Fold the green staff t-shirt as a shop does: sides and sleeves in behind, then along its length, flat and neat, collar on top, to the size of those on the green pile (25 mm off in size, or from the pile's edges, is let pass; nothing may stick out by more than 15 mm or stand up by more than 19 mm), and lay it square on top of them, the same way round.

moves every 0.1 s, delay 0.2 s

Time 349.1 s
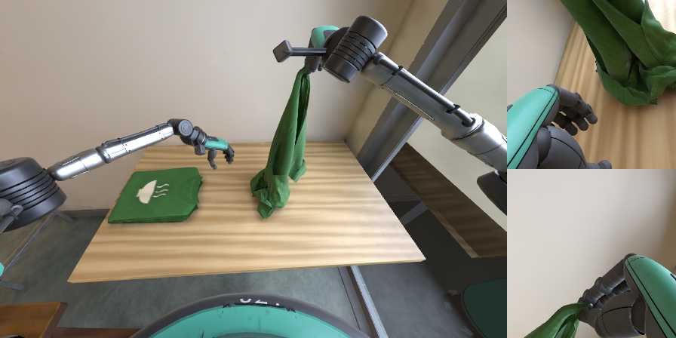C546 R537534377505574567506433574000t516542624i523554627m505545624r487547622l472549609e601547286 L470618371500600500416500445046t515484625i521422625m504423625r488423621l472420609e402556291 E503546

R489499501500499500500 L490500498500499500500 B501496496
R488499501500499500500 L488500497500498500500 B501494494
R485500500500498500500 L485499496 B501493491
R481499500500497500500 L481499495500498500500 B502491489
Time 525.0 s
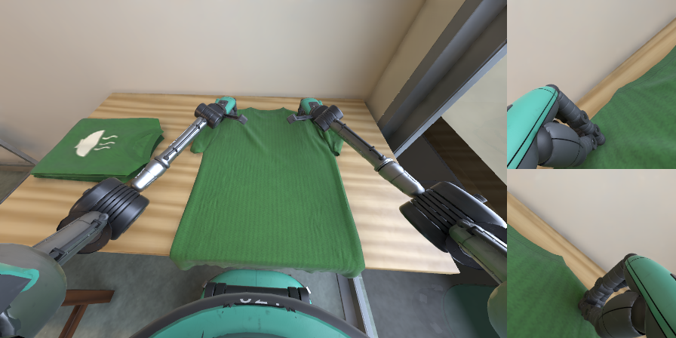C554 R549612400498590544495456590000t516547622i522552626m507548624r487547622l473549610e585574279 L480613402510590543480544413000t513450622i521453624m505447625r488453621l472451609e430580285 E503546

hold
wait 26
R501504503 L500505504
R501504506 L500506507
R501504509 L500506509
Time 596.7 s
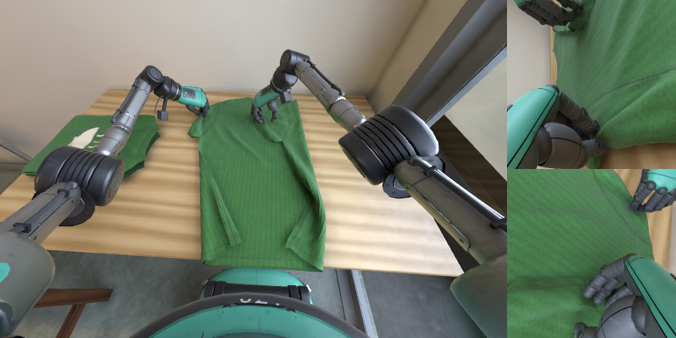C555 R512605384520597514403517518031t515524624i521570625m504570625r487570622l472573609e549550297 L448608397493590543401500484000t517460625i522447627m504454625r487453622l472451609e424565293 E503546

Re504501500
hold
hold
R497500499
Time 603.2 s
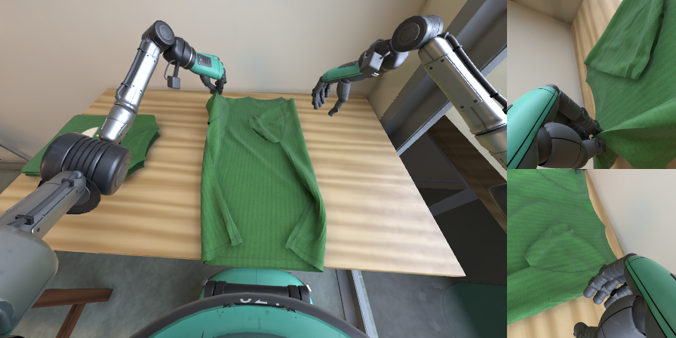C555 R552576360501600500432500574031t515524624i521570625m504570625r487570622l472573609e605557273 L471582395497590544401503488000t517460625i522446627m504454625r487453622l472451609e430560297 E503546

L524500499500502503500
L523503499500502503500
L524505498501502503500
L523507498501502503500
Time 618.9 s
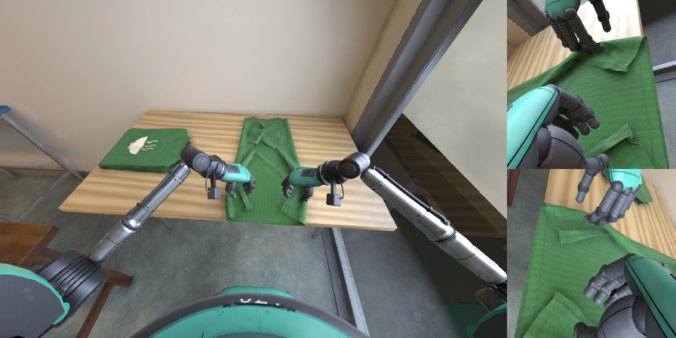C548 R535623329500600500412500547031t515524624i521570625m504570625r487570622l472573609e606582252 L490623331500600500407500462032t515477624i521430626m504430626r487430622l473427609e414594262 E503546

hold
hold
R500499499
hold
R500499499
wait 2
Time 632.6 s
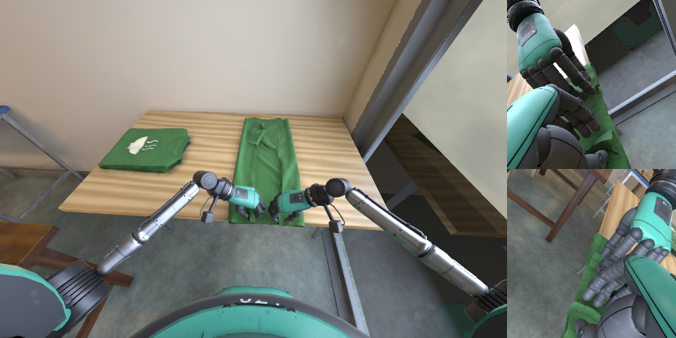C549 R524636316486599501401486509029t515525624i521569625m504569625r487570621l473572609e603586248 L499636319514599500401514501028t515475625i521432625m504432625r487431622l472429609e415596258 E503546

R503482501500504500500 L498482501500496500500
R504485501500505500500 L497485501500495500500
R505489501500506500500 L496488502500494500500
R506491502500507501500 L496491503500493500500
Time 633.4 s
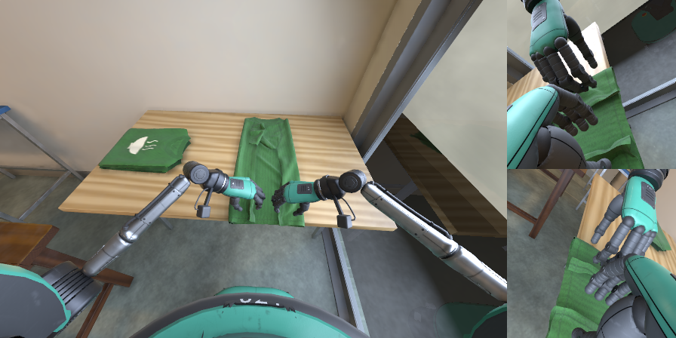C549 R528625317486599503404485525043t515518624i521576625m504576625r487576621l473579609e608582245 L497625320515599502402515485043t515482625i521424625m504424625r487423622l472421609e412595256 E503546

R512495506500515502500 L494494507500485498500
R512495508500516503500 L494494508499485498500
R512496508500516503500 L495495508499484497500
R512497508499517503500 L495496508499483497500
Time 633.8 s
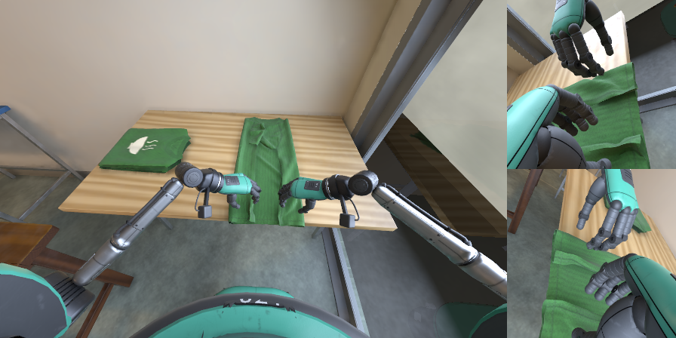C548 R532622320484599505411483543043t515517624i521576625m504576625r487576621l473579609e611579241 L494622323517598504408517465043t515482625i521424625m504424625r487423622l472421609e411596252 E503546

R510497508500517503500 L496497508500483497500
R508497508500517503500 L497498508501483497500
R505499508501516503500 L498499507501484497500
R503499508501515503500 L498499507501484497500
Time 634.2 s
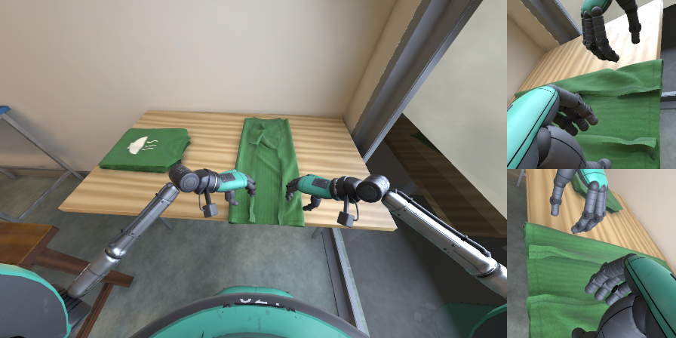C549 R537621324481598509425480563043t515517624i521576625m504576625r487576621l473579609e613579236 L492621327520598507419521445043t515482625i521424625m504424625r487423622l472421609e412598246 E503546

R501500507501515503500 L499500507501485497500
R501500507501515503500 L500501506501485497500
R500501507502514503500 L500501506501486497500e518508484
R500501507503514502500 L500501506502486497500
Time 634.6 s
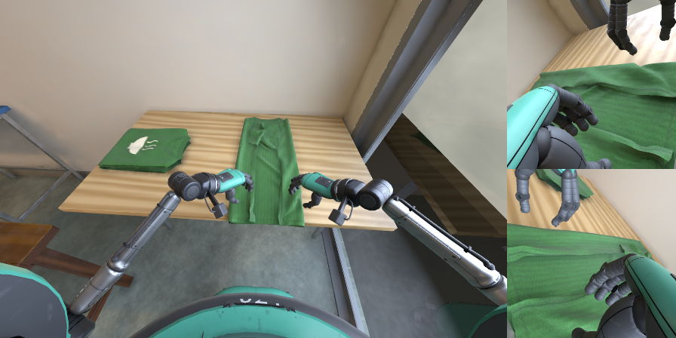C548 R538621327479597514442476578043t515517624i521576625m504576625r487576621l473579609e610582232 L492621330522597513435525428043t515482625i521424625m504424625r487423622l472421609e417600241 E503546

R500502506503514502500 L500502506503487497500
R501502506502513502500 L500503506503487497500
R500502506502512502500 L500502506502488498500
R500503506503512502500 L500503506502489498500
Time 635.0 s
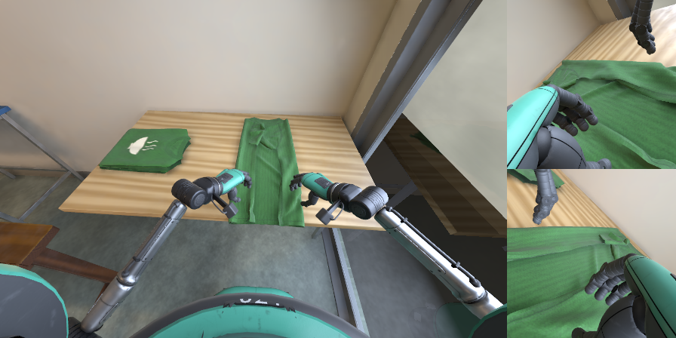C548 R538622330479595522459471587043t515517624i521576625m504576625r487576621l473579609e603589227 L492622333524595520451529418043t515482625i521424625m504424625r487423622l472421609e424603235 E503546

R500503505503511502500 L500503505503489498500
R500503505503510502500 L500503504503490498500e513503490
R500502504503510502500 L501502504503491498500e508502494
R500503504503509501500 L501503504502492498500e506501496
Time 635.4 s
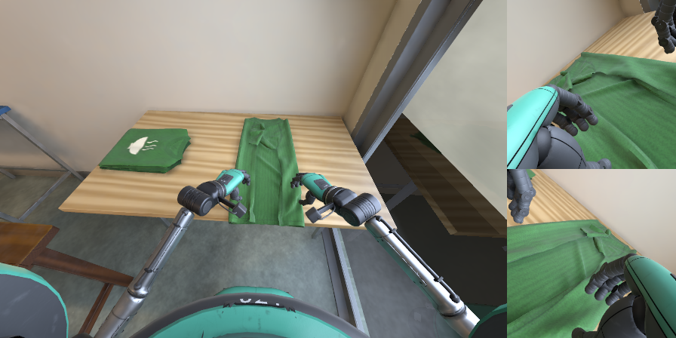C548 R538623333479594528474467591043t515517624i521576625m504576625r487576621l473579609e595595223 L492623336523594527466533412043t515482625i521424625m504424625r487423622l472421609e431605230 E503546

R499503504503508501500 L501503504502492499500e507500495
R500503503502506501500 L500502503502494499500e506500496
R500502502501504500500 L500501502502496499500
L500501501
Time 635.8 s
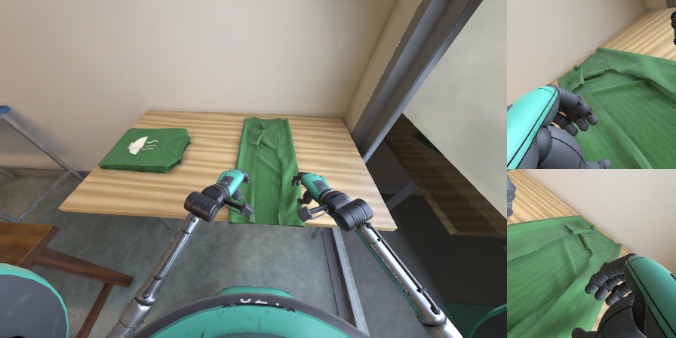C548 R538624335481592534487463592043t515517624i521576625m504576625r487576621l473579609e587599219 L492624338522592532477537410043t515482625i521424625m504424625r487423622l472421609e434605228 E503546

L501500500500500500500
hold
hold
B499500500
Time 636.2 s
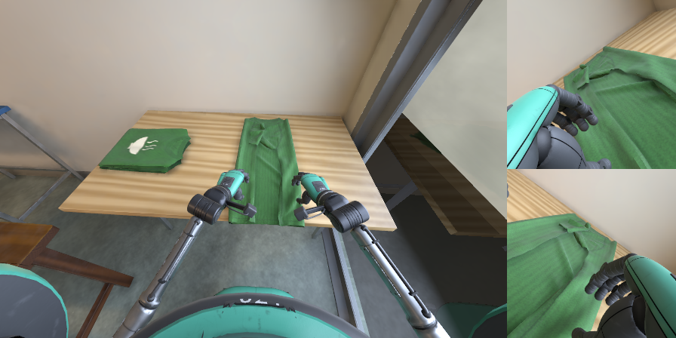C548 R538624335482592535489463592043t515517624i521576625m504576625r487576621l473579609e586599219 L492624338522592533480538410043t515482625i521424625m504424625r487423622l472421609e435605228 E503546

B490502500
R500499499 B475504500
B461506500
B455507500
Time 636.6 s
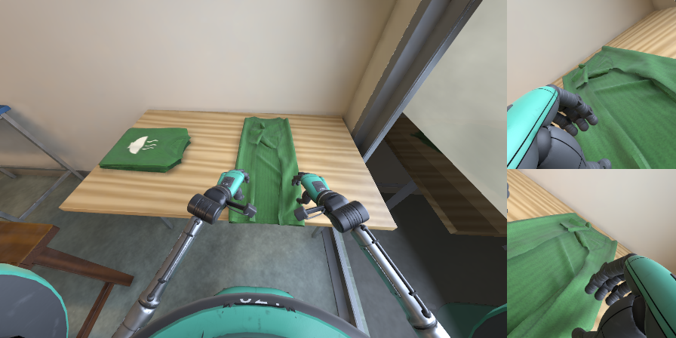C549 R538625334482592534489463592043t515517624i521576625m504576625r487576621l473579609e585599217 L492624337522592532479537409043t515482625i521424625m504424625r487423622l472421609e434605225 E503546

B460506500
B475504499
hold
hold
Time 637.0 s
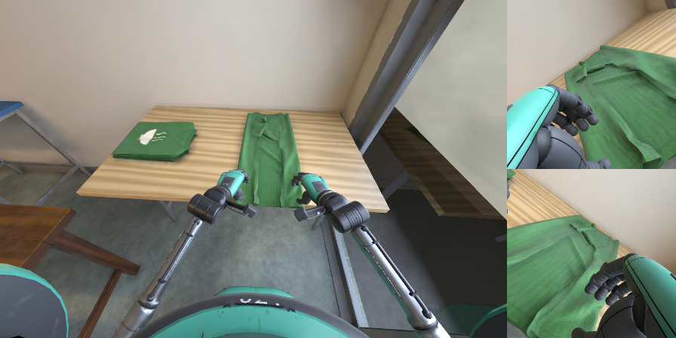C548 R539623336482592536488462592043t515517624i521576625m504576625r487576621l473579609e586600222 L492623339522591534479539410043t515482625i521424625m504424625r487423622l472421609e435606231 E503546

hold
hold
hold
L499498496
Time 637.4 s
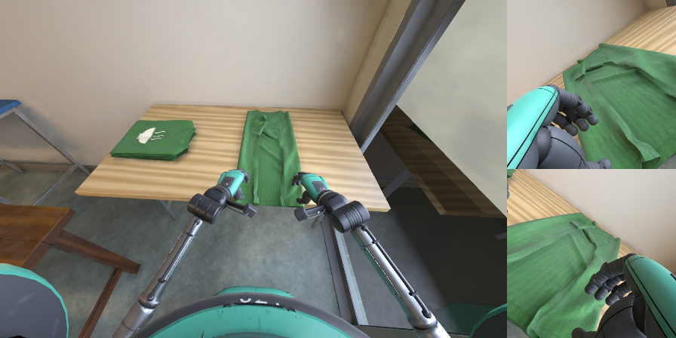C549 R538624335482592535489463592043t515517624i521576625m504576625r487576621l473579609e585599218 L492624338522592533479537410043t515482625i521424625m504424625r487423622l472421609e434605226 E503546

hold
hold
hold
hold
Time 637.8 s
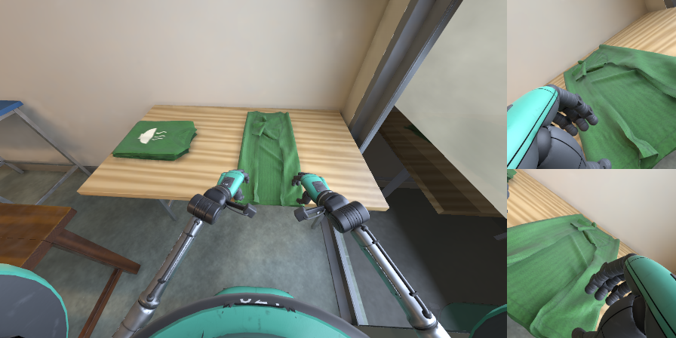C548 R538624335482592535488463592043t515517624i521576625m504576625r487576621l473579609e586599219 L492624338522592533479538410043t515482625i521424625m504424625r487423622l472421609e434605227 E503546

R499502498 L501502498
R498506498 L502506498e494499501
R498511499 L502511498e492499501
R498513499 L502513498e492499501
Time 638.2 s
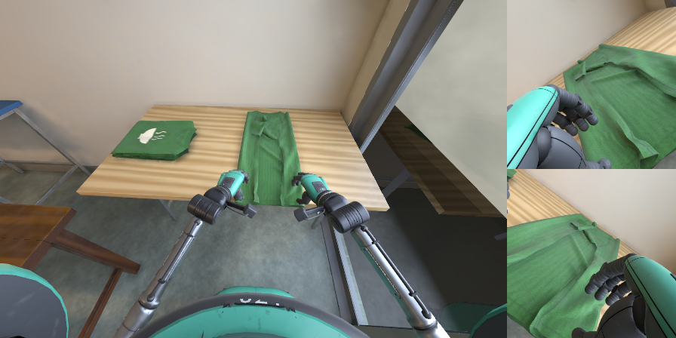C548 R538625335482592535488462592043t515517624i521576625m504576625r487576621l473579609e585599219 L492625338522592533479538410043t515482625i521424625m504424625r487423622l472421609e434605228 E503546

R498514499 L503514498
R498514499 L503515498
R498515499 L502515498
R499516499 L501516498
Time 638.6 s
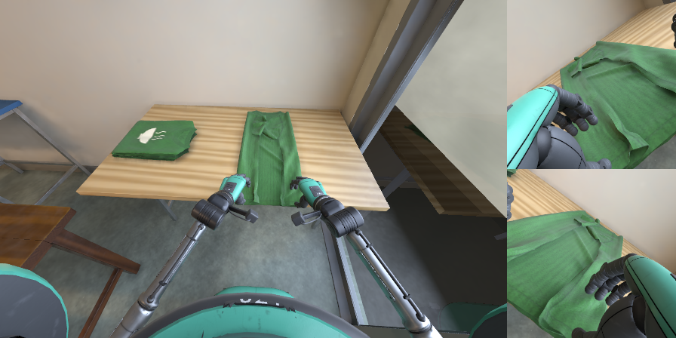C548 R537631334482592535488463592043t515517624i521576625m504576625r487576621l473579609e584600217 L493631337522592533479538410043t515482625i521424625m504424625r487423622l472421609e432605227 E503546

R500516500 L500516499
R500516500 L500516500e497499501
R499514500 L500514501e496499503
R500513500 L500513501e498500502
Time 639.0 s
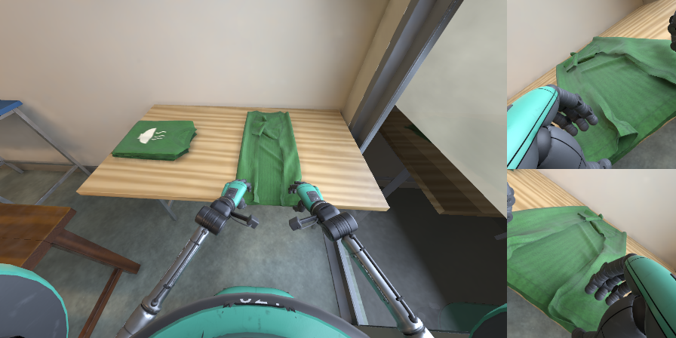C548 R537637335482592535488462592043t515517624i521576625m504576625r487576621l473579609e582600217 L494638336522592533479538410043t515482625i521424625m504424625r487423622l472421609e433605226 E503546

R500511500 L500512500e498500502
R500509500 L500509500e497500503
Le497500502
R500502500
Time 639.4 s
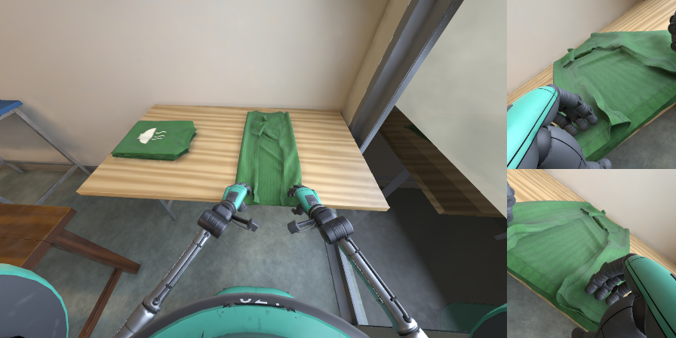C548 R537642335482592535489462592043t515517624i521576625m504576625r487576621l473579609e581601217 L494642337522592534479538410043t515482625i521424625m504424625r487423622l472421609e431605227 E503546

L500503500
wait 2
R500501499t500503500i500497500m500498500r500498500l500497500 L499502499t500495500i500503500m500502501r500503500l500502500
R500500498t500505500i500495500m500495500r500496500l500495500 L499501498t500493500i500505500m500504501r500505500l500505500
R500500498r500496500 L500501497i500505500r500505500
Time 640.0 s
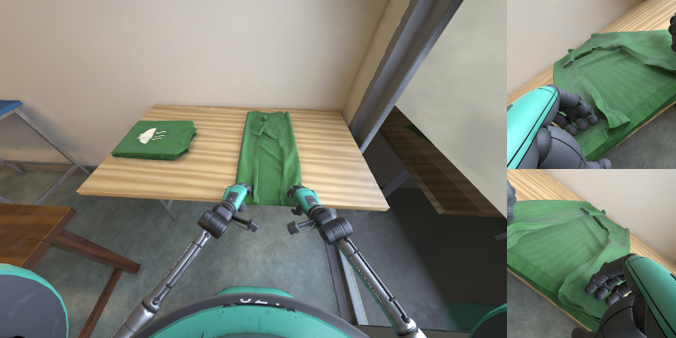C548 R537642334482592536489462592043t515518624i521575625m504577625r487576621l473578609e581601217 L494642337522591534479539410043t515482625i521425625m504424625r487423622l472422609e431605228 E503546

R500499498t500504500i500495500r500496500l500495500 L500501496t500495500i500505500m500506500r500505500l500505500
R500499497t500504500i500495500m500495500r500496500l500495500 L500501496t500496500i500506500m500506499r500506500l500505500
R500499497i500495500m500495500r500496500l500495500 L499500496t500496500i500506500m500507499r500506500l500505500
R500499497t500503500i500495500m500495500r500496500l500495500 L499500497t500496500i500506500r500506500l500505500
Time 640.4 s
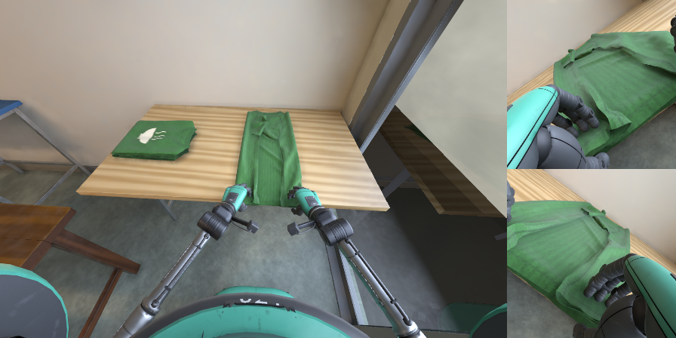C548 R537642333482592535488462592033t515523624i521569625m504573625r487571621l473572609e581601216 L494641336522591534479539410031t515474625i521431626m504426626r487429622l472428609e431605226 E503546

R500499497t500503500i500495500m500494500r500496500l500495500 L499500497t500496500i500506500m500506500r500506500l500505500
Rt500504500i500495500m500494500r500496500l500495500 L499500497t500496500i500506500m500505500r500506499l500505500
R500500497i500495500m500494500r500496500l500495500 L499500496t499496500i500507500m500505500r500507499l500506500
R500499497t499504500i500494500m500494499r500496500l500495500 L500500496t499495500i500507500m500506500r500506499l500506500
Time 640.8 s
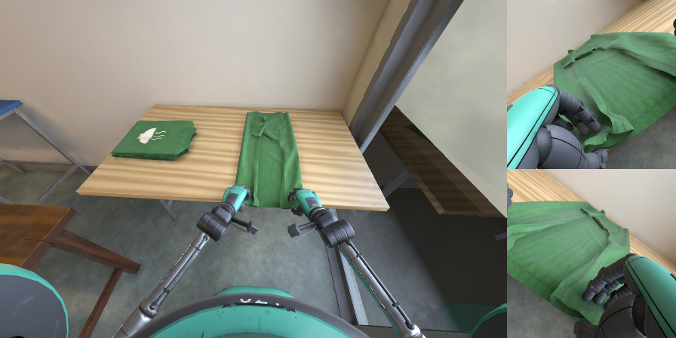C548 R537641332482592535488462592024t516527624i521563626m504568626r487566621l473566609e581600215 L494641335522591534479538410020t516470625i521437626m504432626r487435622l472434609e431604225 E503546

R500499497t499504500i500494500m500493499r500496500l500495500 L500500496t500495500i500508500m500506500r500505500l500506500
R500499497t500504500i500494500m500493499r500496500l500495500 L500500496t500495500i500508499m500506500r500505500l501506500
Rt500504500i500494500m500494500r500496500l500495500 L499500496t500494499i500509498m500507499r500505500l501506500
R500499498t500505500i500493500m500494500r500495500l500495500 L499500497t500494499i500509498m500507499r500506500l500506500
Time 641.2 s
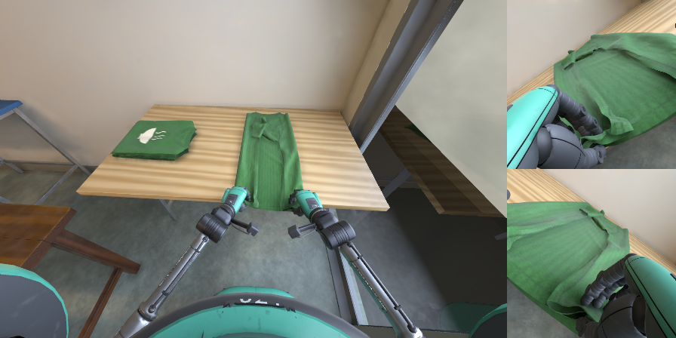C548 R537641331482592535488462592013t515531624i521557626m504563626r487561621l473559609e581600213 L494640333522591534479538410010t515465625i521444627m504437626r487441622l472442609e430604224 E503546

R500499497t500505500i500493499m500494500r500495500l500495500 L499500497t500493499m500507499r500506500l500506500
Rt500505500i500493498m500494499r500495500l500495500 Lt500498500i500505499m500506500r500506500l500505500
Rt500506500m500494500r500495500l500495500 Lt500497499i499502499m500506500r501507499
Rt500507500m500494500r500495500l500496500 Lm500506499
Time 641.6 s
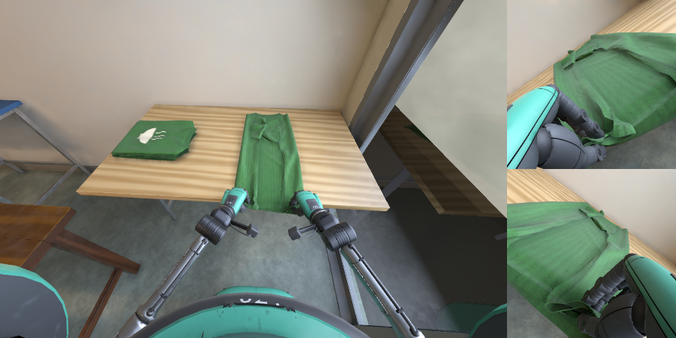C548 R537640330482592535488463592004t515535625i522551626m504556626r487555621l473553609e581600212 L493640332522592533479538410004t515465626i522448626m504444626r487447622l472449610e430604223 E503546

Rt500503499m500494500r500495500 L500499500m500507499
Rm500492499r500495500 Lm500507499
Rt502522493i498491497m501494497 Lt502478493i499509496m500505497
Rt504538484i497483493m501491494 L500500500t504462484i498518492m501509494
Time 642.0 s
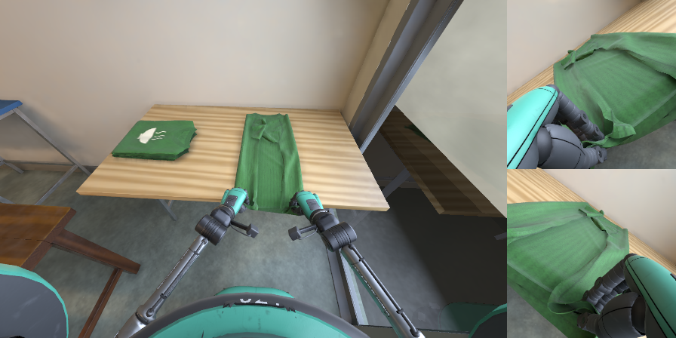C548 R537640330482592535488463592002t514534626i522550625m503551627r487549622l473549609e581600212 L493640332522592533479538410004t515468626i521450625m504449627r488452622l472451610e430604223 E503546

Rt507549473i497477488m502489492 Lt507451473i498524487m502512492
Rt507548473i497475487m502487492
Rm501486492
Lt506455474
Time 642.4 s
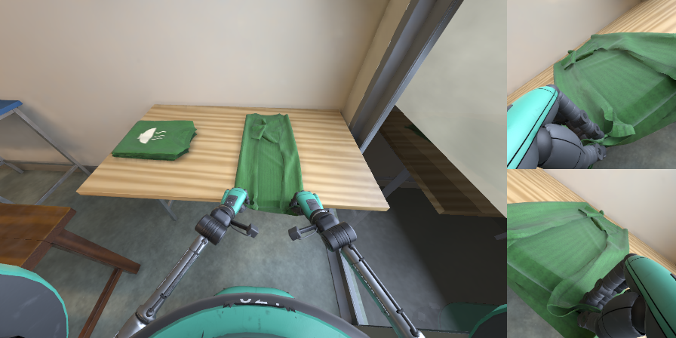C548 R537640330482592535488463592000t515537626i521551626m506552626r487548622l473549609e581600212 L493640332522592533479538410001t515464625i521449626m504448626r488451622l472451609e430604223 E503546

Rt507547473i497473486 Li497527486
R500499500 L500499500
R500495500 L500495500
R500491500m504486493 L500491500
R500487500501500501500 L500487500501500500500
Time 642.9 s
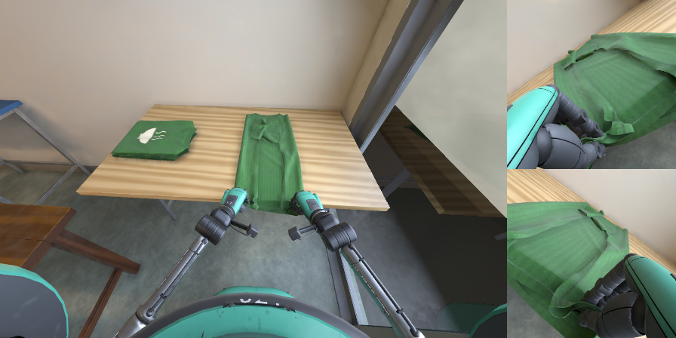C548 R537640330482592535488463592000t514538626i521552626m501552626r487548622l473549609e582600212 L493640332522592533479538410000t515464625i521448626m504448626r488451622l472451610e430604223 E503546

R500484500 L500484500
R500482500501500500500 L500483499501500500500
R500481500502500500500m501485492 L500482500501500500500
R500482500 L500482500502500500500
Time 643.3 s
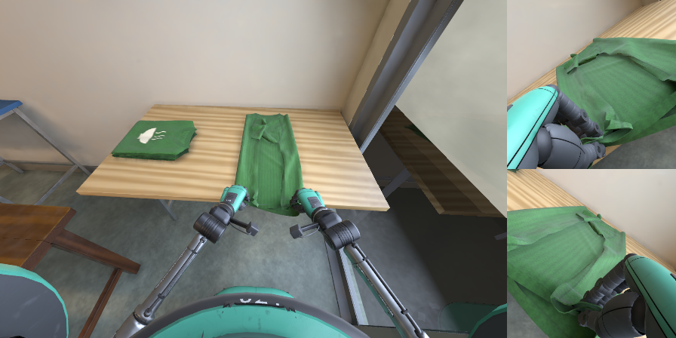C548 R537635330481591536489462592000t515538626i521552626m504553627r487548622l473549609e583599212 L493634332522591534479539410000t515464625i521448626m504448626r488451622l472451609e429604223 E503546

R500484500 L500483500
R500486500501500500500 L500486500
R500489500 L500489500
R500494500 L500494500501500499500
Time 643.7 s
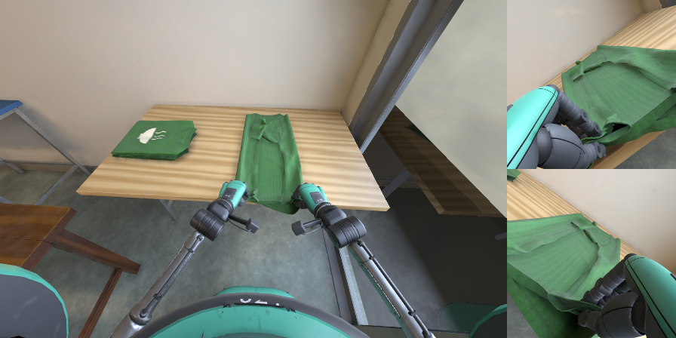C548 R537628330481591538489460591000t514538626i521552626m501552626r487548622l473549609e584599212 L493627332522591536479540411000t515464625i521448626m504448626r488451622l472451609e429604224 E503546

R500497500
L500500500500500500500
hold
hold
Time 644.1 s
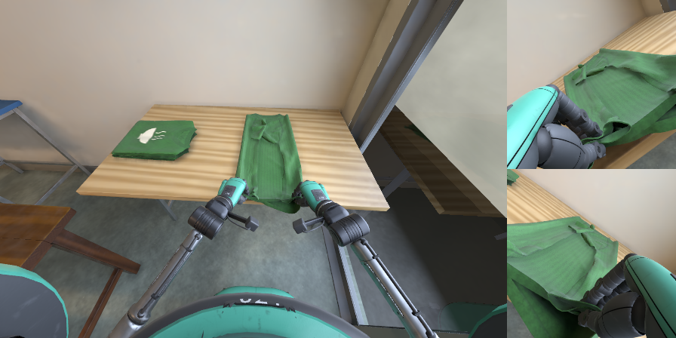C548 R537625330481591538489459591000t514538626i521552626m501552626r487548622l473549609e584599212 L493625332523590537480541411000t515464625i521448626m504448626r488451622l472451609e429604224 E503546

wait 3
R500504500501500500500 L500503500
R500508501 L500508500
R500512501502500500500 L500512501
R500514501 L500514501
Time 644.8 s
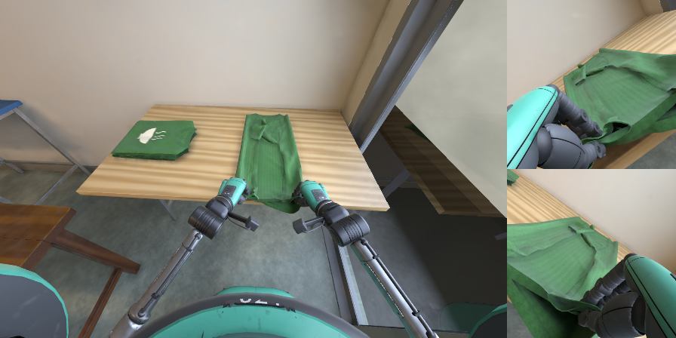C548 R537626330481590539489459590000t514538626i521552626m501552626r487548622l473549609e583599212 L493626332523590536479541411000t515464625i521448626m504448626r488451622l472451609e429604224 E503546

R500516501502500500500 L500515502
R500517501502500501500 L500516501
R500516501503500501500 L500516502
R500515501 L500515501
